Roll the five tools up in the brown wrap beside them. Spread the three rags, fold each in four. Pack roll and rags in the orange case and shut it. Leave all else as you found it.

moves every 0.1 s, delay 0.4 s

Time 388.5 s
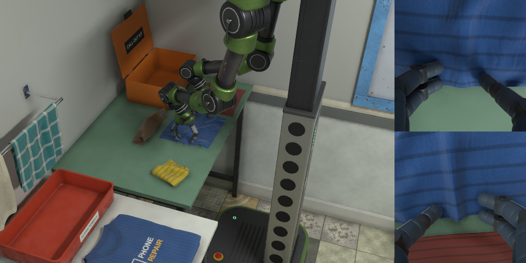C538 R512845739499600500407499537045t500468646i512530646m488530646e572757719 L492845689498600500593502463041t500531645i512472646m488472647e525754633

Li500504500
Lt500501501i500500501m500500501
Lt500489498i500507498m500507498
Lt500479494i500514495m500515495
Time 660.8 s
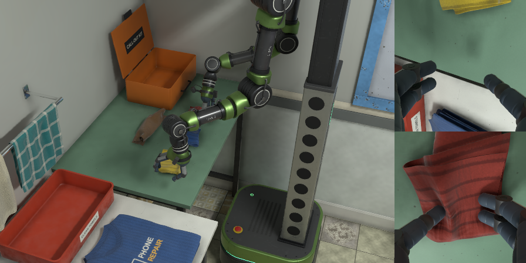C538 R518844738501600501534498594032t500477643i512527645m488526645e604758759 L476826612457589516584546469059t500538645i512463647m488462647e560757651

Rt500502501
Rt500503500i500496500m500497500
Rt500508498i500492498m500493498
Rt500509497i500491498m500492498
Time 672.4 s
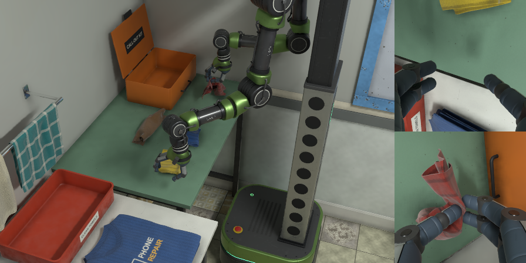C538 R522820772459588523423452542000t500493643i512510646m488508645e618757757 L476826612457589516584546469059t500538645i512463647m488462647e560757651

R491516478497500496500
R491515477497500496500
R492515478497500496500
R493512481498500496500
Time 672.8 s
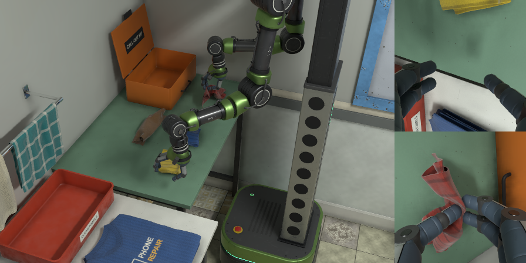C538 R519826764463591520420458543000t500493643i512510646m488508645e612758758 L476826612457589516584546469059t500538645i512463647m488462647e560757651

R495510486498500497500
R498506492
R499502497
hold
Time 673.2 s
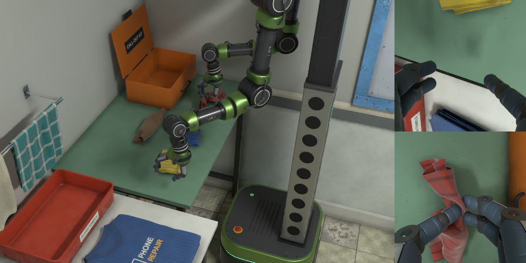C538 R515832756468593517418464544000t500493643i512510646m488508645e603758758 L476826612457589516584546469059t500538645i512463647m488462647e560757651

hold
hold
hold
R504500498500499500500
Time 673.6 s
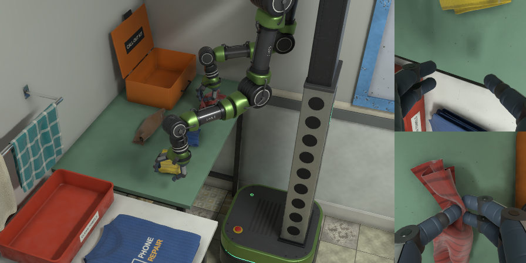C538 R514834754470594516417466545000t500493643i512510646m488508645e600758758 L476826612457589516584546469059t500538645i512463647m488462647e560757651

R507500496501499501500
R511500493501498501500
R513500492501498502500
R515501491501497502500
R516501490501497502500
R515501489501497502500
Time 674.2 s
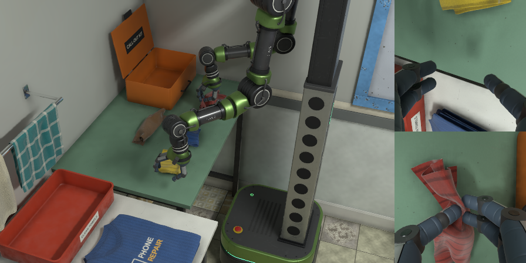C538 R515834753470594516417465544000t500493643i512510646m488508645e601758758 L476826612457589516584546469059t500538645i512463647m488462647e560757651

R515502490500498502500
R515502490500497502500
R516503490
R515502489500497501500
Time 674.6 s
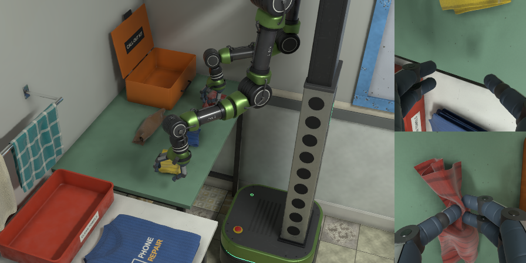C538 R520834749467593517417463541000t500493643i512510646m488508645e608758759 L476826612457589516584546469059t500538645i512463647m488462647e560757651

R515503489500497501500
R514504489500497500500
R514505490500497500500
R513506490499497499500
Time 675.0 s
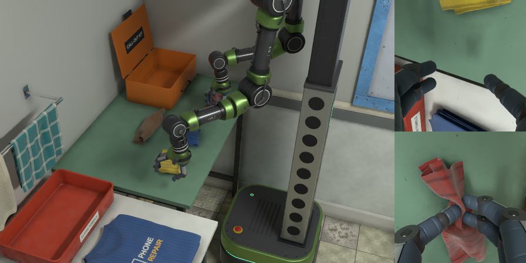C538 R525835745464592516416461538000t500493643i512510646m488508645e613758760 L476826612457589516584546469059t500538645i512463647m488462647e560757651

R513506490499497499500
R511505491499497498500
R509504493
hold
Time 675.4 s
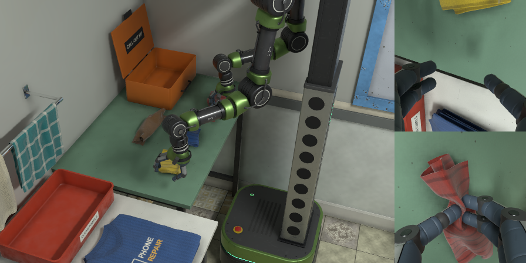C538 R529836742464592515415461535000t500493643i512510646m488508645e615757761 L476826612457589516584546469059t500538645i512463647m488462647e560757651

hold
R502500500
hold
hold
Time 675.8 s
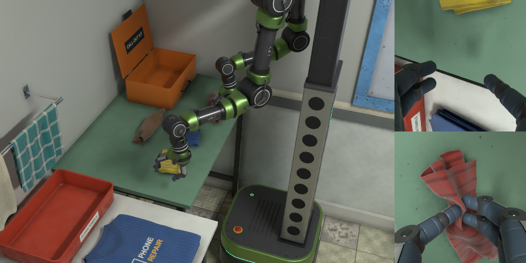C538 R532839738465593513413462532000t500493643i512510646m488508645e616757762 L476826612457589516584546469059t500538645i512463647m488462647e560757651

R499504501499500497500
R496509502498500493500t500508496
R494510502497500491500t500504498i500494497m500496498
R495508503497500491500t500496501i500501499m500503500
R498501503t500482503i500514501m500515502
R501493505t500490503i500507501m500508502
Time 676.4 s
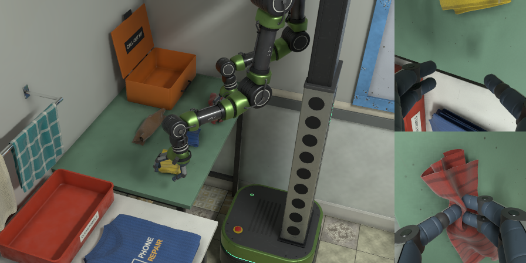C538 R533839738466593513413464532000t500493643i512510646m488508645e616757762 L476826612457589516584546469059t500538645i512463647m488462647e560757651

R504485508t500486502i500512501m500513501
R505481513t500495500i500504500m500505500
R506481518500500501500t500489500i500511500m500511500
R507484522501500502500t500497500i500503500m500503500
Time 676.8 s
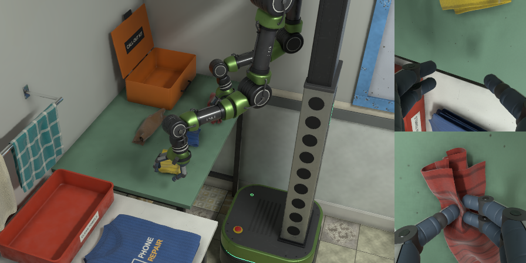C538 R531842739475596510410474533008t500488644i512513646m488513645e609758759 L476826612457589516584545469059t500538645i512463647m488462647e560757651

R509487525501500503500t500492500i500508500m500508500
R510489527501500504500t500496500i500504500m500504500
R511491529501500504500t500495500i500506500m500505500
R511492530502500503500t500497500m500503500
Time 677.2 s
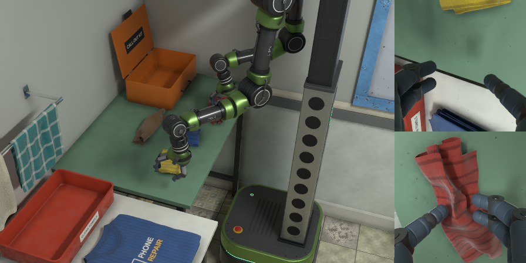C538 R532836743475596509410474533036t500473646i512525647m488526647e614757760 L476826612457589516584546469059t500538645i512463647m488462647e560757651

R510493530502500503500
R510494530
R509495530501500502500m500501500
R509496530501500502500
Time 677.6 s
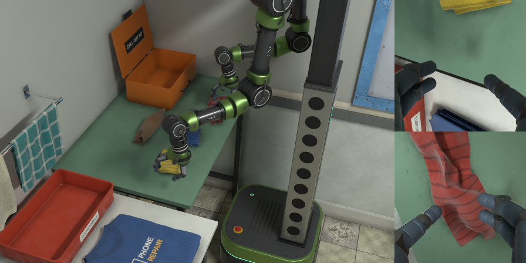C538 R536832753471595510411469533046t500468646i512531647m488531647e621757760 L476826612457589516584546469059t500538645i512463647m488462647e560757651

R509497531
R509499531
R509500531501500501500
R509500531
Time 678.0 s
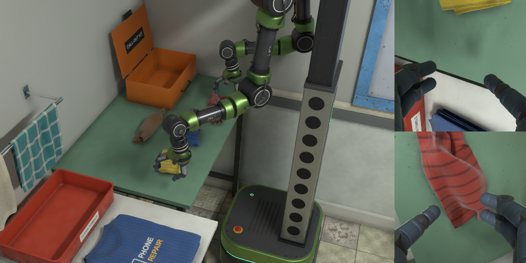C538 R538830762469594511411467533049t500466646i512533647m488532647e625756758 L476826612457589516584546469059t500538645i512463647m488462647e560757651

R509499531
R508499530501501501500
R507499526
R506500520
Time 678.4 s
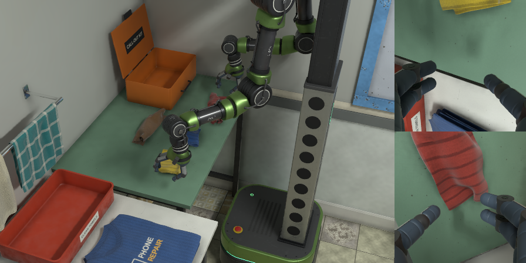C538 R541830773467594511412465532049t500466646i512533647m488533647e627755754 L476826612457589516584546469059t500538645i512463647m488462647e560757651

R504500512
hold
hold
hold
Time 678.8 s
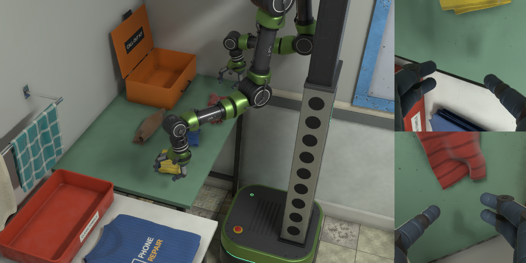C538 R544830784466593512412464533049t500466646i512533647m488533647e626755751 L476826612457589516584546469059t500538645i512463647m488462647e560757651

B499500500
B490500500
B475500500
B461500500
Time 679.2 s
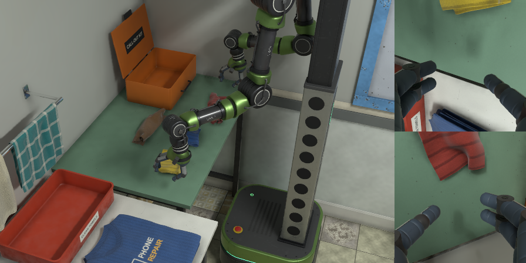C538 R545830787466593513412464533049t500466646i512533647m488533647e625755750 L476826612457589516584546469059t500538645i512463647m488462647e560757651

B456500500
B460500500
B474500499
hold
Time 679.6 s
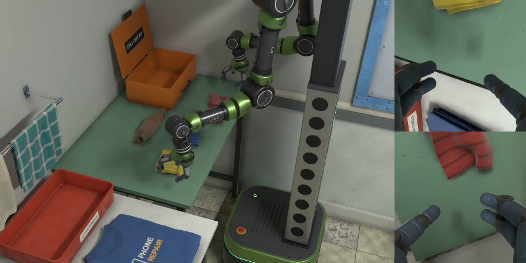C538 R552830784467594512412465533049t500466646i512533647m488533647e635755746 L484826609458589516584545469059t500538645i512463647m488462647e569757648

hold
hold
hold
hold
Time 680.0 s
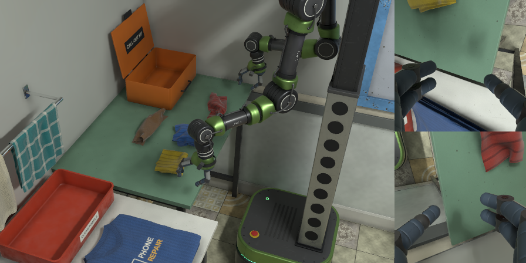C538 R568829778465593513413463533049t500466646i512533647m488533647e645755742 L499825604456588516583547469059t500539645i512463647m488462647e580757643

hold
hold
hold
hold
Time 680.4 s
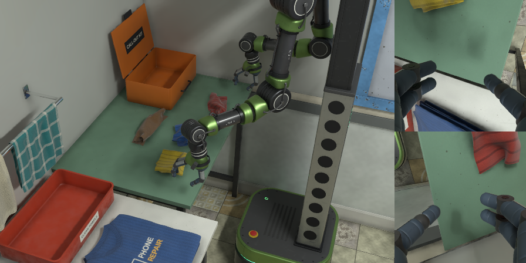C538 R562830780467594513412465533049t500466646i512533647m488533647e644756743 L493827606458589516584545469059t500539645i512463647m488462647e579757644

hold
hold
hold
R500499500 L504498509
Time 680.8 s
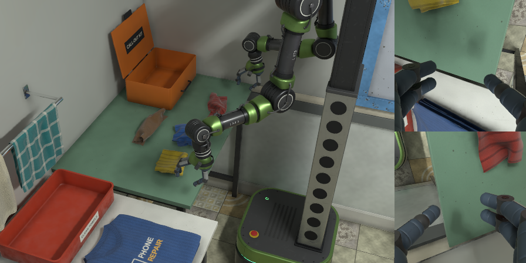C538 R565829779466593513413464533049t500466646i512533647m488533647e645755743 L496826605457589516583546469059t500539645i512463647m488462647e579757644

R497498500500500501500 L505497519t500499500i500501500m500501500
R492498501500500502500 L505496534t500496500i500503500m500503500
R488498502501500502500t500501500i500499500m500499500 L505494544t500497500
R487498503501500502500 L507494550t500494499i500505499m500505499
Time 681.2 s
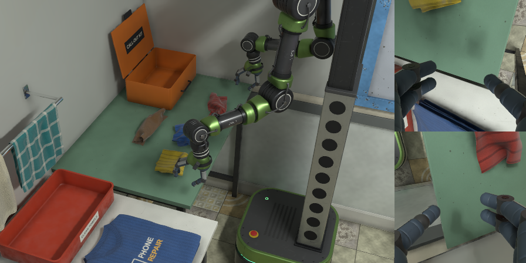C538 R564830780467593513413464533049t500466646i512533647m488533647e645755743 L495826606457589516584546469059t500539645i512463647m488462647e580757644

R486498503501500502500 L508494552t500499500i500502500m500502500
R487498502 L508494552t500496500i500503500m500503500
R487498501500500502500t500501500i500499500m500499500 L508495552t500500501i500500501m500500501
R487497501501500502500 L509496551
